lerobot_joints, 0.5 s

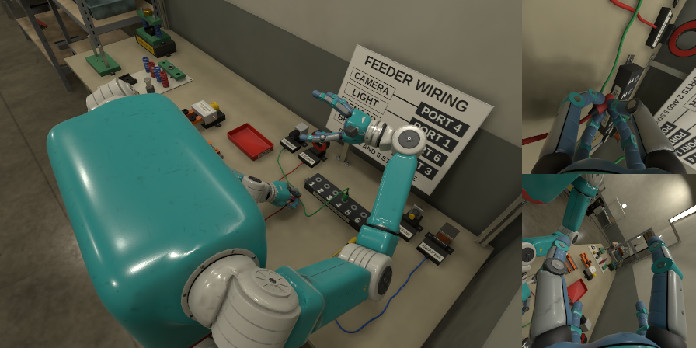R joints 51 10 -14 82 110 -84 22, 429 34 417, -40 92 -7, 88 40 24, 126, tips 0 -73 123, 72 0 123, 0 72 123, -72 0 123. L joints 22 20 -63 106 -20 -76 -42, 431 76 53, 78 -6 -62, 31 90 31, 7, tips 0 5 122, 17 0 122, 0 -16 121, -5 0 123. Torso joints 600. Base. Camera -38 -397 902, 38 54 -75, 82 -57 1
{"right_j1.pos": 51.3, "right_j2.pos": 9.9, "right_j3.pos": -14.0, "right_j4.pos": 81.6, "right_j5.pos": 109.8, "right_j6.pos": -84.5, "right_j7.pos": 21.7, "right_grip.pos": 100, "right_thumb_x.pos": 0.0, "right_thumb_y.pos": -72.6, "right_thumb_z.pos": 123.2, "right_index_x.pos": 72.4, "right_index_y.pos": 0.0, "right_index_z.pos": 123.3, "right_middle_x.pos": 0.0, "right_middle_y.pos": 72.4, "right_middle_z.pos": 123.3, "right_ring_x.pos": -72.4, "right_ring_y.pos": 0.0, "right_ring_z.pos": 123.3, "left_j1.pos": 22.2, "left_j2.pos": 20.5, "left_j3.pos": -63.5, "left_j4.pos": 105.5, "left_j5.pos": -19.8, "left_j6.pos": -75.5, "left_j7.pos": -41.8, "left_grip.pos": 6, "left_thumb_x.pos": 0.0, "left_thumb_y.pos": 4.8, "left_thumb_z.pos": 121.6, "left_index_x.pos": 17.0, "left_index_y.pos": 0.0, "left_index_z.pos": 121.7, "left_middle_x.pos": 0.0, "left_middle_y.pos": -15.8, "left_middle_z.pos": 121.4, "left_ring_x.pos": -5.2, "left_ring_y.pos": 0.0, "left_ring_z.pos": 122.9, "t1.pos": 600.4, "forward.pos": 0.0, "left.pos": 0.0, "turn_left.pos": 0.0}

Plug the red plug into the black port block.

{"right_j1.pos": 51.3, "right_j2.pos": 9.9, "right_j3.pos": -14.0, "right_j4.pos": 81.6, "right_j5.pos": 109.8, "right_j6.pos": -84.5, "right_j7.pos": 21.7, "right_grip.pos": 100, "right_thumb_x.pos": 0.0, "right_thumb_y.pos": -72.5, "right_thumb_z.pos": 123.2, "right_index_x.pos": 72.3, "right_index_y.pos": 0.0, "right_index_z.pos": 123.3, "right_middle_x.pos": 0.0, "right_middle_y.pos": 72.3, "right_middle_z.pos": 123.3, "right_ring_x.pos": -72.3, "right_ring_y.pos": 0.0, "right_ring_z.pos": 123.3, "left_j1.pos": 15.6, "left_j2.pos": 20.8, "left_j3.pos": -49.2, "left_j4.pos": 109.6, "left_j5.pos": -11.8, "left_j6.pos": -62.4, "left_j7.pos": -24.0, "left_grip.pos": 0, "left_thumb_x.pos": 0.0, "left_thumb_y.pos": -8.2, "left_thumb_z.pos": 112.9, "left_index_x.pos": -2.3, "left_index_y.pos": 0.0, "left_index_z.pos": 110.9, "left_middle_x.pos": 0.0, "left_middle_y.pos": 2.5, "left_middle_z.pos": 111.2, "left_ring_x.pos": 17.3, "left_ring_y.pos": 0.0, "left_ring_z.pos": 106.3, "t1.pos": 600.4, "forward.pos": 0.0, "left.pos": 0.0, "turn_left.pos": 0.0}
